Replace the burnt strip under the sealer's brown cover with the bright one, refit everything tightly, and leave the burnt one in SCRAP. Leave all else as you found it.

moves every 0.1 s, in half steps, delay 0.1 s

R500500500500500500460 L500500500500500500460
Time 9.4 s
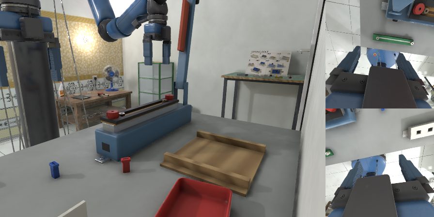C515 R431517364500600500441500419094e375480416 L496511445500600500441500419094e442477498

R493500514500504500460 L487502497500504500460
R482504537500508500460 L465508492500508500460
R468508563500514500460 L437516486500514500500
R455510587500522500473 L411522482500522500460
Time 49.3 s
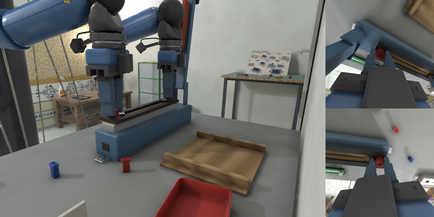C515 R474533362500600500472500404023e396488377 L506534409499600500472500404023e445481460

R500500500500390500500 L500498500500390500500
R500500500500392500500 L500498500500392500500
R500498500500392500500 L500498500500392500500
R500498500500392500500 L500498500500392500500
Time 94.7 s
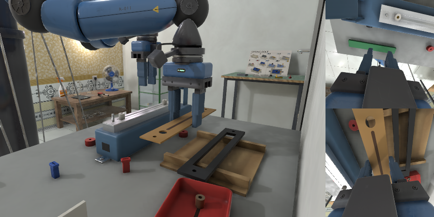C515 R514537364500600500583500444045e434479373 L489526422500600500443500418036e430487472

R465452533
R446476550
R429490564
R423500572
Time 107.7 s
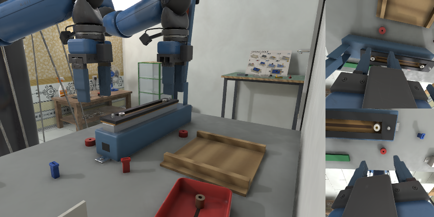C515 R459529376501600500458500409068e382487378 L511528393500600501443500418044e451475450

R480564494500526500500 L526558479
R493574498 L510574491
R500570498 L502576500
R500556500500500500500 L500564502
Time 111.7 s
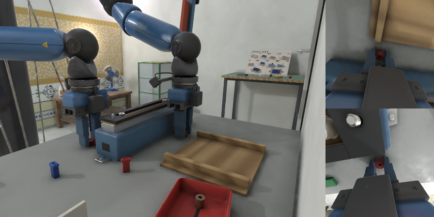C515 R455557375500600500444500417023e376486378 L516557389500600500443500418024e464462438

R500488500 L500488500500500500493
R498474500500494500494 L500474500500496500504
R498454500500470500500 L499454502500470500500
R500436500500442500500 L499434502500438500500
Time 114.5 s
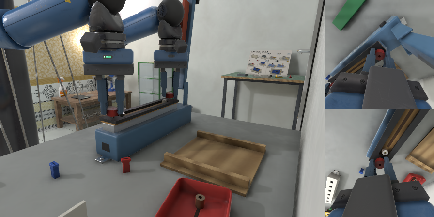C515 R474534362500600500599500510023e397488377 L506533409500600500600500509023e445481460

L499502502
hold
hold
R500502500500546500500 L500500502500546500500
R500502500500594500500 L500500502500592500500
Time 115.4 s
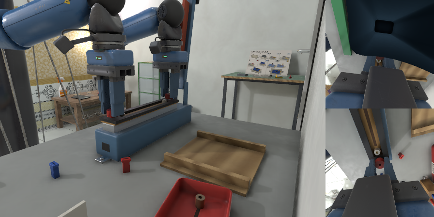C515 R474534362500600500579500438023e397488377 L506534409499600500579500438023e445481460

R500502500500610500500 L502502501500610500500
R500502500500610500500 L502502501500610498500
R500502500500610500500 L502502500500610500500
R500502500500610500500 L502502500500610500500
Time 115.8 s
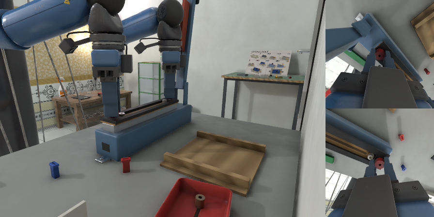C515 R474534362500600500496500400023e396488377 L506534409500600500496500400023e445481460

R500502500500608500500 L502502500500610500500
R500502500500608500500 L502502500500610500500
R500502500500608500500 L502502500500610500500
R500502500500608500500 L501502498500610500500
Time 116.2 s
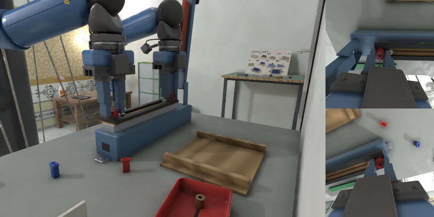C515 R474534362501600500423500436023e396488377 L506534410500600501423501436023e445481460

R500502500500608500500 L501502498500610500500
R500502500500602500500 L501502498500604500500
R500502500500564500500 L501502498500564500500
L500502498500522502500
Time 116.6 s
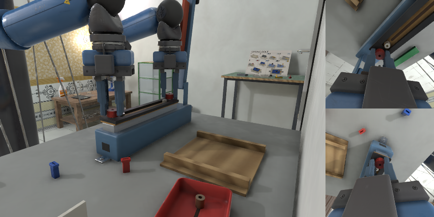C515 R474534362500600500400500507023e396488377 L506534410501600500400501507023e444481460

hold
hold
L500500500500500500500
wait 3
R500502500500496500510 L500500498500498500510
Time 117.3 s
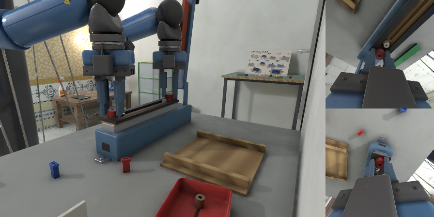C515 R474534362500600500401500511023e396488377 L506534410501600501401501511023e444481460

R500502500500486500509 L499502496500488500509
R500502500500448500500 L499502496498448500500
R500502500500408502500 L500502498498408500500
R500500500500390502500 L500500500500392500500
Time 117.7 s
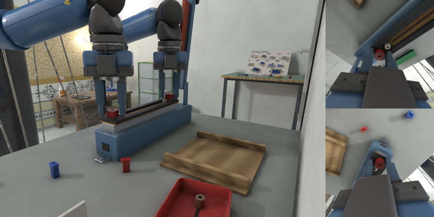C515 R474534362500600500401500483032e396488377 L506534409501600500401501483032e444481460

R500498500500386500500 L500498500500388500500
R500498500500388500500 L500498500500388500500
R498498500500388500500 L500498500500388500500
R500500500500388500500 L500500500500388500500
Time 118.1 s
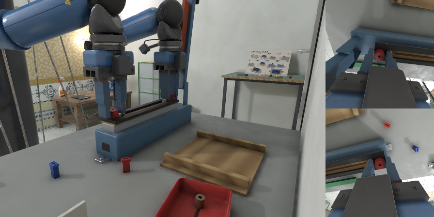C515 R474534362500600500449500414032e396488377 L506534409500600501448501414032e445481460

R500500500500388500500 L500500500500388500500
R500500500500388500500 L500498500500388500500
R500498500500388500500 L500498500500388500500
R500498500500388500500 L500500500500386498500
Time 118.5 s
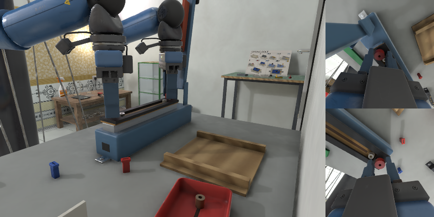C515 R474534362500600500533500405032e396488377 L506534409500600501532501405032e445481460

R500500500500388500500 L500500500500388498500
R500500500500388500500 L500498500498388500500
R500500500500388500500 L500498500498388500500
R500500500500388500500 L500500500500388500500
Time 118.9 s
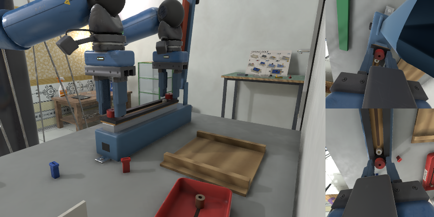C515 R474534362500600500593500463032e396488377 L506534409500600500593500463032e445481460

R500498500500386500500 L498500500500388500500
R498498500500388500500 L500500500500388500500
R498500500500396500500 L500500500500396500500
R500500500500436500500 L500500500500436500500
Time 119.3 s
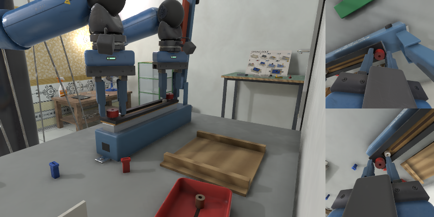C515 R474534362500600500593500537032e396488377 L506534409500600500593500537032e445481460

R500500500500478500500 L498500500500478500500
hold
L500498500
R500498500
hold
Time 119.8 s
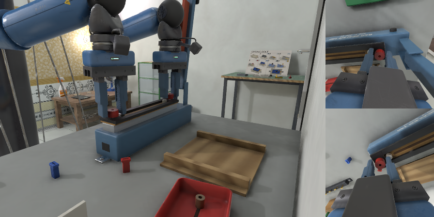C515 R474534362500600500578500562032e396488377 L506534409500600499579500562032e445481460

R500500500500502500488 L500500500500502500488
R500500500500504500500 L500500500500504500500
R500500500500530500500 L500500500500530500500
R500500500500574500500 L500500500500574500500
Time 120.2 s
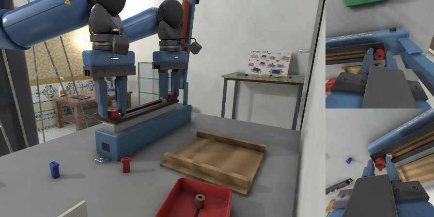C515 R474534362500600500581500559025e396488377 L506534409500600499581500558032e445481460

R500500500500604500500 L500500500500604500500
R500500500500612500500 L500500500500612500500
R500500500500612500496 L500500500500612500500
R500500500498612500500 L500500500500612500494
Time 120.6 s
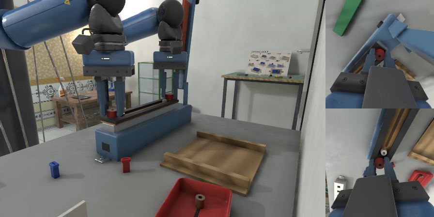C515 R474534362500600500599500485024e396488377 L506534409500600500599500484025e445481460

R500500500500612500500 L500500500500612500500
R500500500500612500500 L500500500500612500500
R500500500500612500500 L500500500500612500500
R500500500500612500500 L500500500500612500500
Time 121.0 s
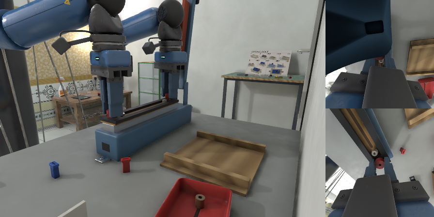C515 R474534362500600500553500415024e396488377 L506534409500600500552500415025e445481460

R500500500500612500500 L500500500500612500500
R500500500500614500500 L500500500500612500500
R500500500500614500500 L500500500500612500500
R500500500500612500500 L500500500500612500500
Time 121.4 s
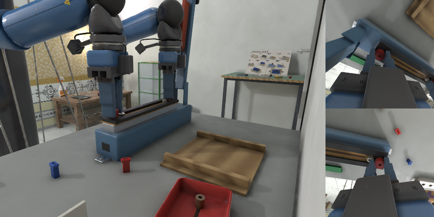C515 R474534362500600500469500405023e396488377 L506534409500600500469500405025e445481460

R500500500500612500500 L500500500500612500500
R500500500500612500500 L500500500500612500500
R500500500500612500500 L500500500500614500500
R500500500500612500500 L500500498500612500500
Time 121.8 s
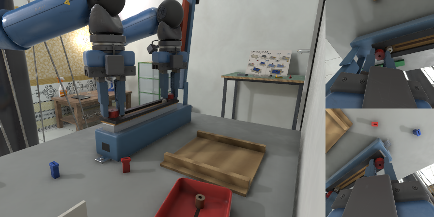C515 R474534362500600500408500461023e396488377 L506534410500600500408500462025e445481460

R500500500500586500500 L500500498500586500500
R500500500500540500500 L500500498500542500500
R500500500500510500500
hold
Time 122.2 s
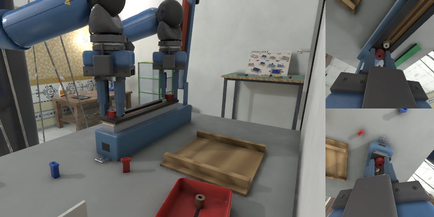C515 R474534362500600500401500511023e396488377 L506534410500600500401500512025e444481460

hold
R500500500500498500510 L500500498500496500510
R500500500500488500508 L500500498500486500507
R500500500500448500500 L500500498500448500500
R500500500500408500500 L500500500500406500500
